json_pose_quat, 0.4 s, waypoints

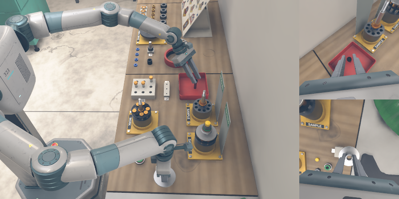R 753 -333 100, 0 0 -100, 0 -100 0, 29. L 907 218 78, 46 -34 -82, -59 -80 0, 30. Base. Camera 783 -798 1094, -8 65 -76, 100 5 -6
{"right": {"position": [0.753, -0.333, 0.100], "rotation": [0.000, -1.000, 0.000, 0.001], "gripper": 0.029}, "left": {"position": [0.907, 0.218, 0.078], "rotation": [0.095, 0.906, -0.298, 0.286], "gripper": 0.030}, "base": [0.000, 0.000, 0.000]}

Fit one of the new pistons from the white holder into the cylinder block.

{"right": {"position": [0.753, -0.333, 0.101], "gripper": 0.000}, "left": {"position": [0.859, 0.223, 0.132], "rotation": [0.106, 0.893, -0.335, 0.282]}}
